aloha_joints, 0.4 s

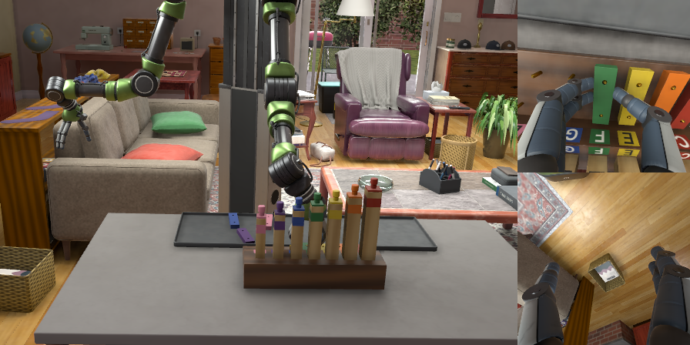R joints 55 12 78 -35 -112 -63, 274 -599 115, 0 0 -100, 100 0 0, 126, tips 0 -75 146, 12 74 147, -12 74 147. L joints 34 29 42 -41 -74 -77, 481 572 44, 2 0 -100, -56 83 -1, 22, tips 0 20 144, 12 -20 146, -12 -19 146. Torso joints 786. Base. Camera 1790 1198 722, -81 -49 -31, -53 85 3
[0.591, 0.498, 0.737, -0.721, -1.298, -1.339, 0.18, 0.000, 0.020, 0.144, 0.012, -0.020, 0.146, -0.012, -0.019, 0.146, 0.963, 0.218, 1.370, -0.606, -1.961, -1.091, 1.00, 0.000, -0.075, 0.146, 0.012, 0.074, 0.147, -0.012, 0.074, 0.147, 0.786, 0.000, 0.000, 0.000]

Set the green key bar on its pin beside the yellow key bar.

[0.591, 0.508, 0.718, -0.716, -1.296, -1.340, 0.18, 0.000, 0.021, 0.144, 0.012, -0.021, 0.146, -0.012, -0.021, 0.146, 0.963, 0.218, 1.370, -0.606, -1.961, -1.091, 1.00, 0.000, -0.075, 0.146, 0.012, 0.074, 0.147, -0.012, 0.074, 0.147, 0.786, 0.000, 0.000, 0.000]
